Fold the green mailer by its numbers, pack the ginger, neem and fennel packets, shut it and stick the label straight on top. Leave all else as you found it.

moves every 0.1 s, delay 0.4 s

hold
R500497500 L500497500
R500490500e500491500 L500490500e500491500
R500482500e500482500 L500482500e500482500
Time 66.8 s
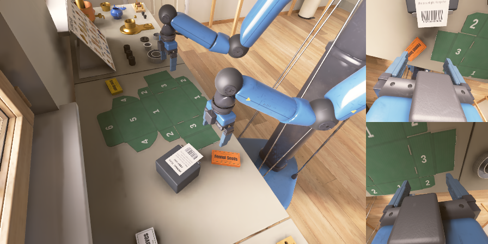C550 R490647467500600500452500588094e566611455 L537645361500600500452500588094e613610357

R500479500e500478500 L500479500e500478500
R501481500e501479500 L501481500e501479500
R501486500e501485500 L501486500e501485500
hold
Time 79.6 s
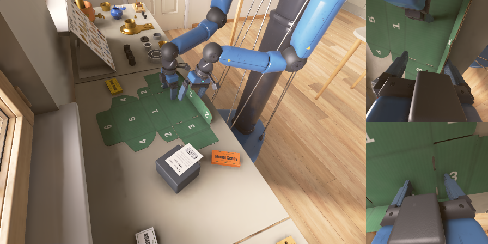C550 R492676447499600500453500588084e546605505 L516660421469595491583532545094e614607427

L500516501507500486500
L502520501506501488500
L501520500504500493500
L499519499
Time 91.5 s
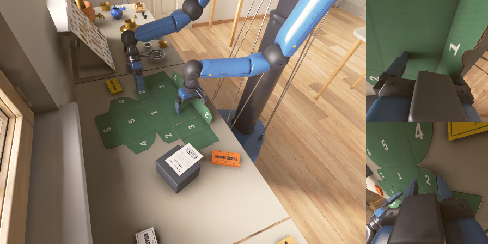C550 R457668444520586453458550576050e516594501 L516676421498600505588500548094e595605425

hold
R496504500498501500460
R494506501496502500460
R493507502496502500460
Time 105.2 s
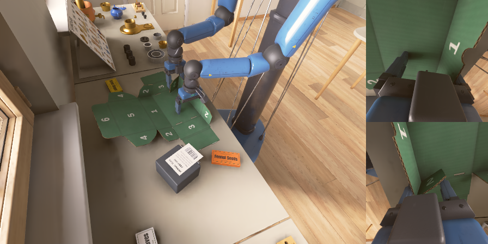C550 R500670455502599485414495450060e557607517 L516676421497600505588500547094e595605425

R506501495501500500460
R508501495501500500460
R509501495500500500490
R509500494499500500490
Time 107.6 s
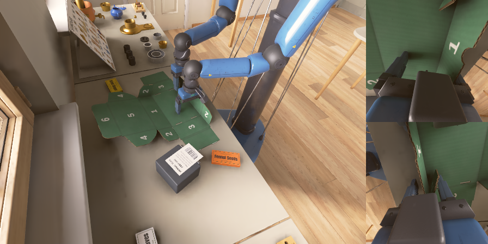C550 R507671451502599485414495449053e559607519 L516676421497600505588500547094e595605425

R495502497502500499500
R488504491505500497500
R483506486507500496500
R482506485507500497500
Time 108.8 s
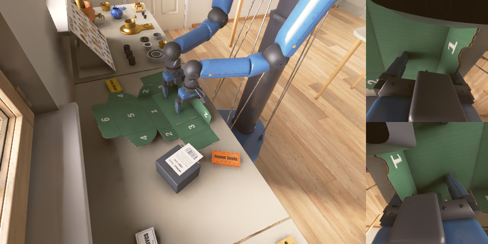C550 R500676445508600497414505449093e548605506 L516676421497600505588500547094e595605425

L504457503
L505454504
L504464503
L501484500
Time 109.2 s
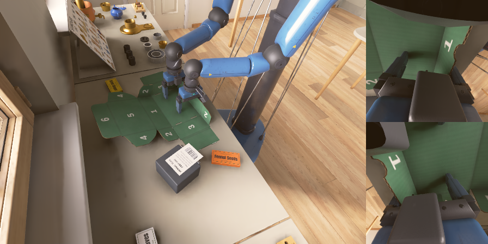C550 R500676445505600495414502450093e549606507 L517673421500600507588497547094e595605425

L499498499
hold
hold
hold
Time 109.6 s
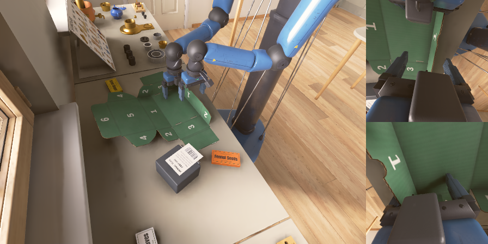C550 R499676445504600495414501450093e549606507 L519655423500600508588496546094e598605425

hold
L497502499
hold
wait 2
L518500490500499502466
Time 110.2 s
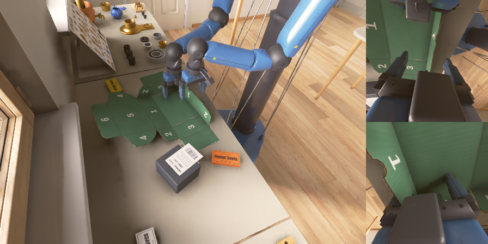C550 R499676445504600495414501449093e549606507 L519654423501600508588495546094e597605425

L538499480500498504500
L546499477501498505500
L545499477501499505500
L544501478500499504500
L541504479500498504500
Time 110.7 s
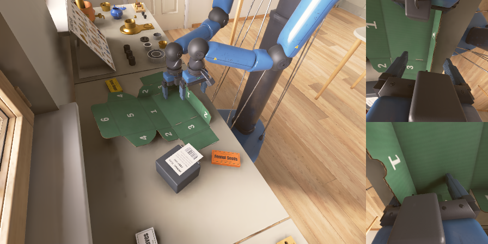C550 R499676445504600495414501449093e549606507 L522654421500600508588497547094e601606425

L527518485500498503500
L512531491
L503524496
hold
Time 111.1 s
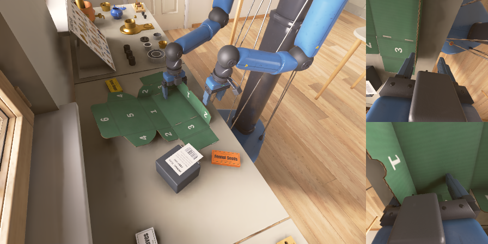C550 R499676445504600495414501449093e549606507 L543654411491599509587503549060e623607429

L498501499
hold
hold
L496515499
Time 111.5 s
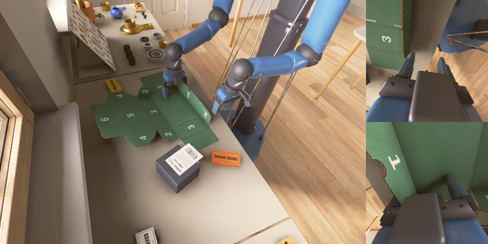C550 R499676445504600495414501450093e549606507 L551662407488599509586506550060e630605434

L493527497
L490522495
L487511493
L484504491
L482501491
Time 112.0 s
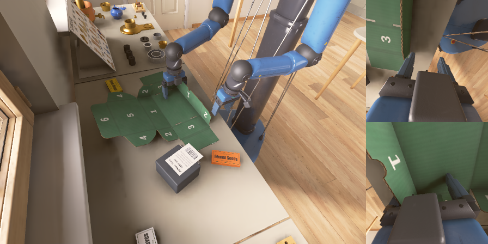C550 R499676445504600495414501449093e549606507 L551665407488599509586506550060e630606434

L477499491
L474499493
L473499498
L473499503
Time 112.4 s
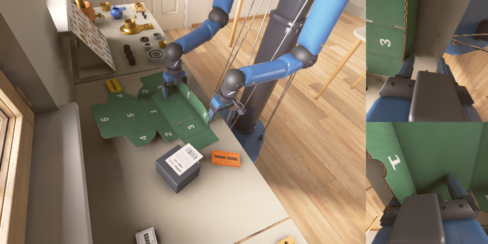C550 R499676445504600495414501449093e549606507 L546671404488599509586505550060e625606431

L475500509
L478500514
L480500519
L483501522
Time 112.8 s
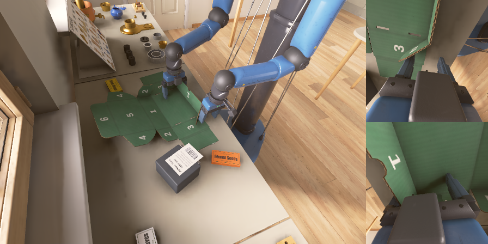C550 R499676445504600495414501450093e549606507 L536671402488599509586505550060e616607427

L490501514
hold
L499501500
hold
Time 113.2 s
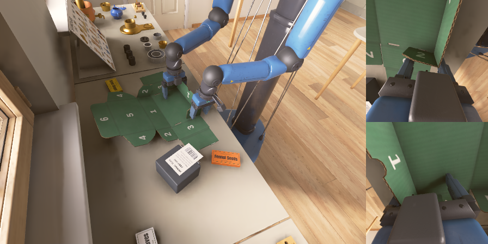C550 R499676445504600495414501450093e549606507 L526670408489599509586506551060e609607425

hold
hold
hold
hold
hold
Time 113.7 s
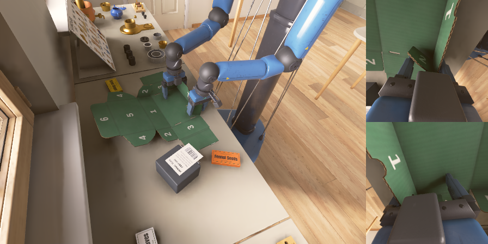C550 R499676445504600495414501450093e549606507 L524670412488599509586506551060e608607425

L499501504500500500460
L499501508500500500460
L500501510500500500460
L500501511
L500501512
L500501510501500499463
L499501508
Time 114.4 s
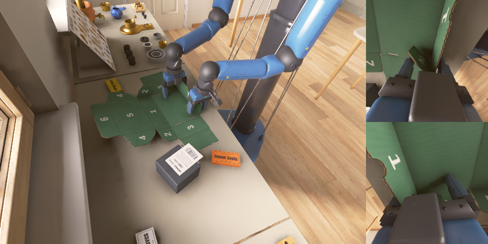C550 R499676445504600495414501450093e549606507 L525671414488599509586506551060e609607426

L498501505
L497501502
L498501501500500500500
hold
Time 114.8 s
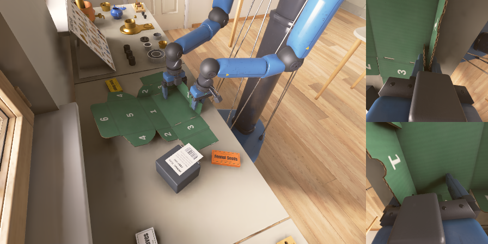C550 R499676445504600495414501450093e549606507 L525671419488599509586505551020e610607426

hold
hold
hold
hold
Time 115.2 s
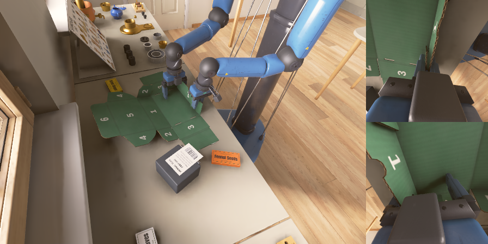C550 R499676445504600495414501449093e549606507 L525671420488599509586506551013e610607426

L499501500500500499508
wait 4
L499501500
L498493500
L497478499
L497464498
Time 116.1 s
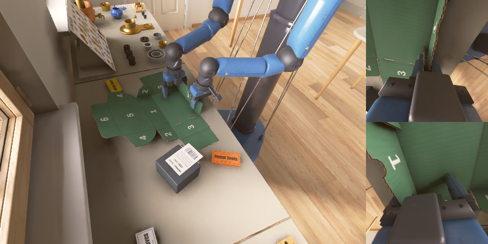C550 R499676445504600495414501449093e549606507 L525671420488599509586505551022e610607426

L499456499
L500464500
L499484500
L498497500
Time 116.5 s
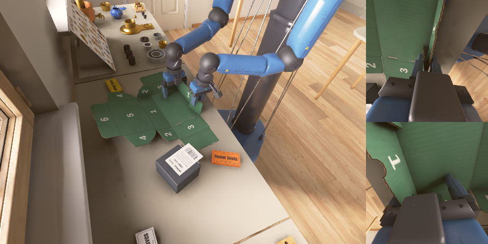C550 R499676445504600495414501449093e549606507 L525664420488599509586506551022e610607426

hold
hold
hold
hold
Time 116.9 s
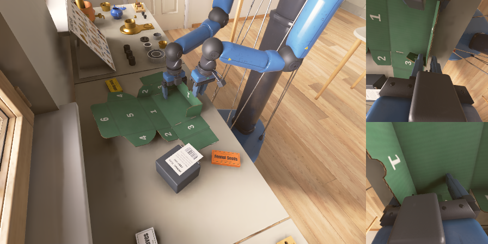C550 R499676445504600495414501449093e549606507 L525652420488599509586506551021e609607426

hold
L492501479502486501528
L487501459503471502500
L485502452504466502500
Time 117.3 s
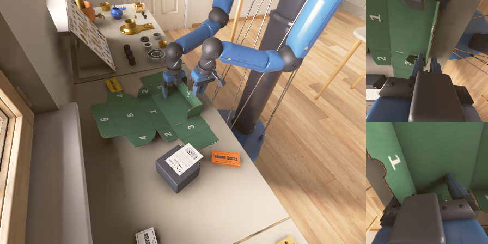C550 R499676445504600495414501449093e549606507 L525652421489599509586505551021e609607426

L485502452504466502500
L485502453503466501500
R502509501502500495500 L484503455503466501500
L480508461505466502500
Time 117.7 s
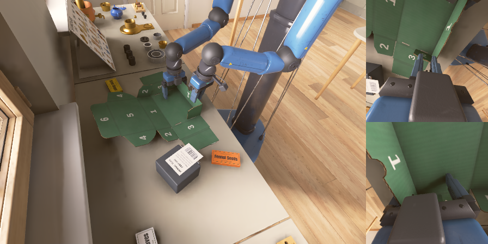C550 R499676445504600495414501449093e549606507 L522652409484598508568505573021e607607425

L475514468507466502500
L471518475508467502500
L468521480508468503500
L467523482509467503500
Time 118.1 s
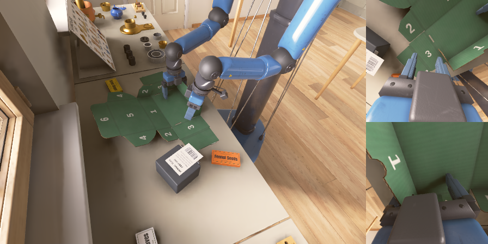C550 R499676445504600495414501450093e549606507 L515653390478598504523501597049e600606421

L469522483509469503500
L481514489505482502500
L493505497501494501500
hold
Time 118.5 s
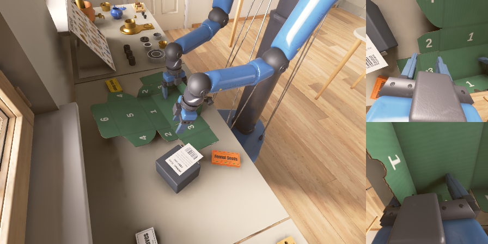C550 R499676445504600495414501450093e549606507 L502661379473596504473488595049e590603414

hold
hold
hold
hold
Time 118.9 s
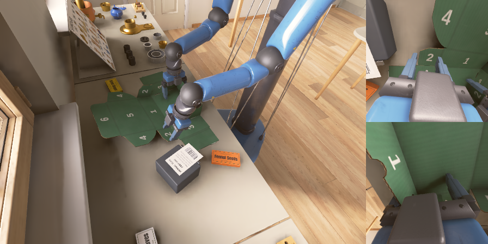C550 R499676445504600495414501450093e549606507 L496665376469595504452481585049e583600410

L498514499
L498526499501500499500
L497523500
L497514501
L497508503
L496503505
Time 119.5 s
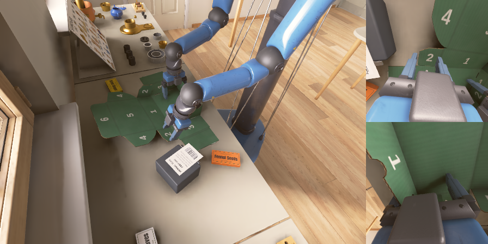C550 R499676445504600495414501450093e548606507 L496668376469595504452481586049e583600410

L496497505504501503500
L498494503508501505500
L500491504509501505500
L500488505509502505500
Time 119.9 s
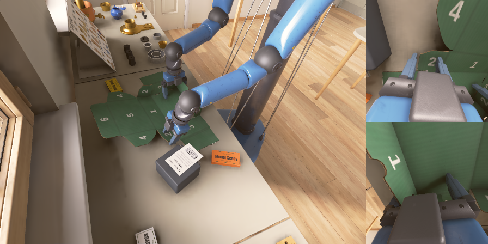C550 R499676445504600495414501450093e549606507 L495675377470595504452481586049e581599409

L500485508509502505500
L499484510509501505500
L498486513
L497489514
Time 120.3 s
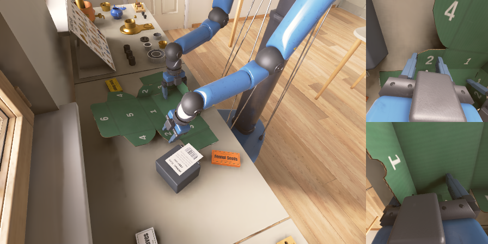C550 R499676445504600496414501450093e548606507 L495672378465593513454471584050e583599409

L496492516
L495494517500500499500
L495497520497499498500
L494499521494499497500
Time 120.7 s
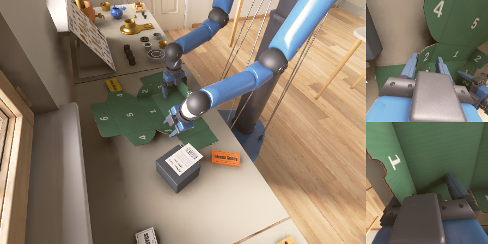C550 R499676445504600496413501450093e548606507 L495664381459588522458460581050e586601409

L493500521494499496500
L492502520496499497500
L491506518497500497500
L490509515497500497500
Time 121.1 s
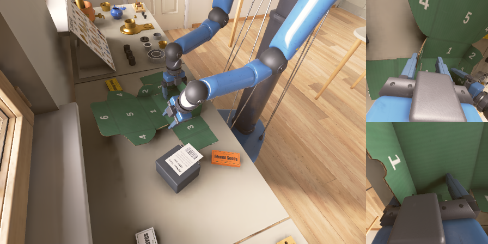C550 R499676445504600496413501450093e548606507 L494661389460589520457462582050e588602413

L489512513497500498500
L489515512497499498500
L491516510497499498500
L493518507498500498500
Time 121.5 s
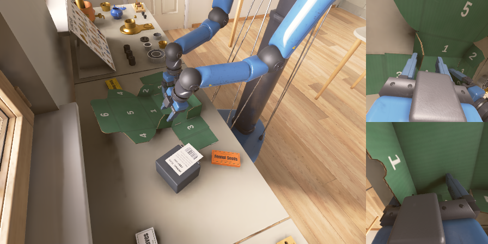C550 R499676445504600495413501450093e548606507 L492662398465593513455471584050e587602417

L494517504
L496515503
L498510502
hold
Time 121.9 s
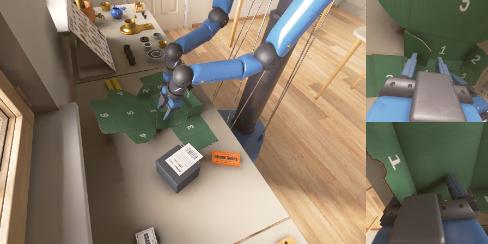C550 R499676445504600496413501450093e548606507 L488667404467594508453477585049e583601419

hold
hold
hold
hold
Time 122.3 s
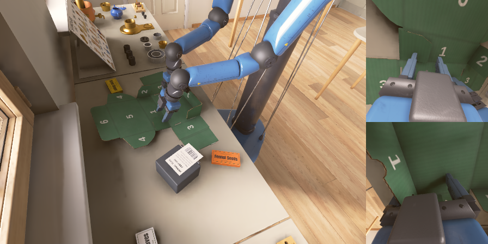C550 R499676445504600496413501450093e548606507 L486673405468595506453478585050e580600419

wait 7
L500502500
L501495499
L503487496
L506482491
L509482488500500500500
L510485484498500498500
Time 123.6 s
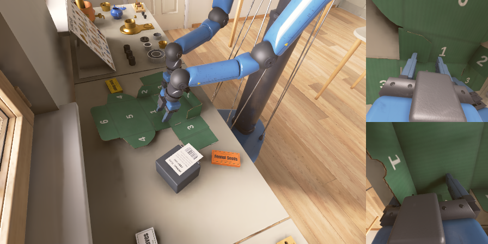C550 R499676445504600495413501450093e548606507 L486673405468595506453478586049e580600419

L510489483496499497500
L506494489497499498500
L501499496
hold
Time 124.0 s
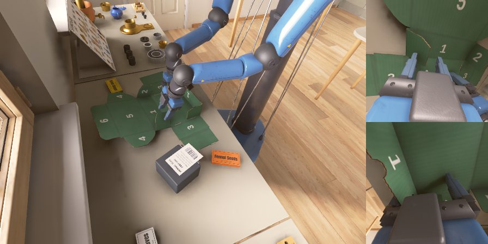C550 R499676445504600495413501450093e548606507 L489665402468594507453478585049e584601419

hold
hold
hold
L500481496499503499530
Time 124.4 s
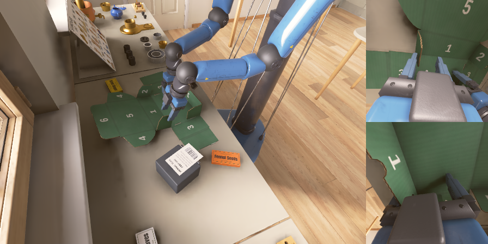C550 R499676445504600495413501450093e548606507 L493662398470595503452482586049e586602418

L501463492498508499500
L500471492497519498500
L498488494496528497500
L496497494496532497500
L496499494496533496500
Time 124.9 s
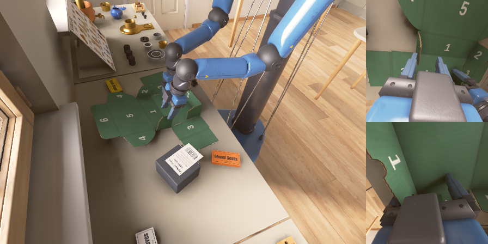C550 R499676445504600495413501450093e548606507 L493656397471596503455484588049e586602418

L496500494495532496500
L496500494495532497500
L497499494495533497500
L497499494495533497500
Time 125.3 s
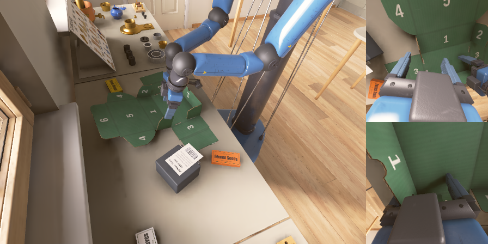C550 R499676445504600495413501450093e548606507 L493650394477597508494490599079e582600416

L497500494495532497500
L497500493495532497500
L496499493495532497500
L496499494495530497500
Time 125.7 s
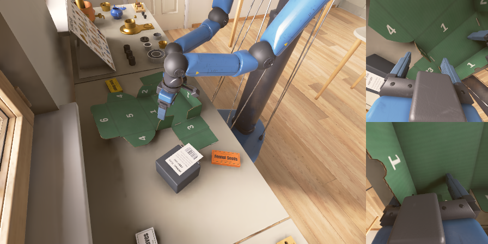C550 R499676445504600495413501450093e548606507 L492649392486599510543497590079e575597413

L498500496497519498500
hold
hold
hold
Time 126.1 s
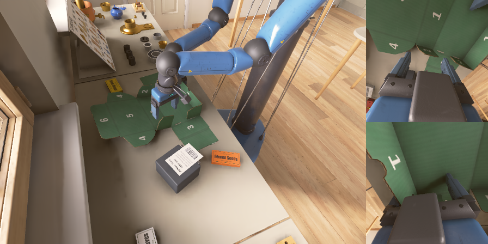C550 R499676445504600495413501450093e548606507 L491649389494600507580500560079e570593411

hold
L498516500
L499530500
L500534501500501499500
L500531501
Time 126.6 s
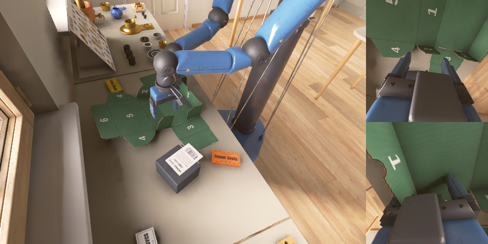C550 R499676445504600495413501450093e548606507 L491648388496600506586501551079e568592411

L503520502
L509517504
L509512503
L507505502
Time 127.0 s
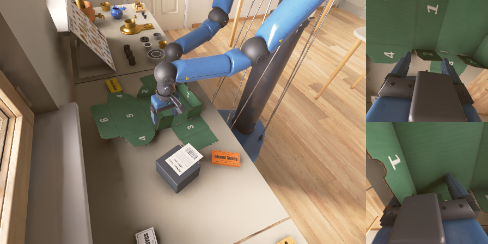C550 R499676445504600495413501450093e548606507 L491659389497600506586500550080e568592411

L508499504
L510495506
L512493507
L513495508
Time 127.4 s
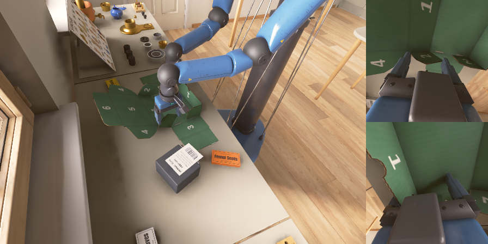C550 R499676445504600495414501450093e548605507 L495661391499600507586498550080e570593412

L513497508
L514499508
L514501508501500499500
L514502509
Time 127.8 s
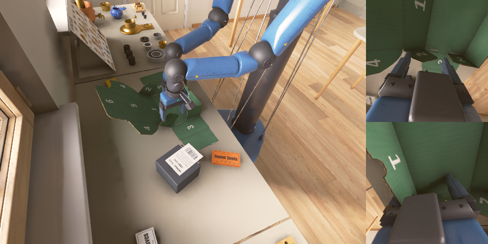C550 R499676445504600495414501450093e548606507 L500658394496600505586501550080e576598415

L515504509
L514506508
L514508508
L513509508
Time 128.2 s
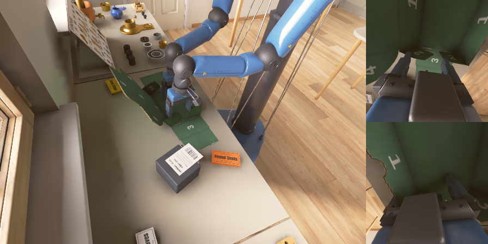C550 R499676445504600495414501450093e548606507 L506657397495600505586501550080e583601417

L508508504
L502506501
L501508500
R502508501 L501511500
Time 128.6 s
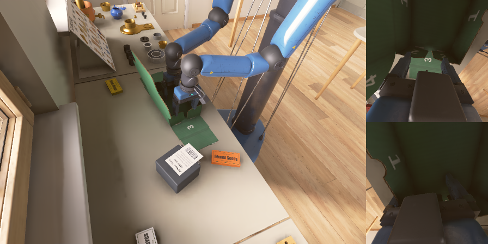C550 R499676445504600495414501450093e548606507 L512658401495600505586501550080e590603420

R502502501
R502492501
R504475502
R504460502
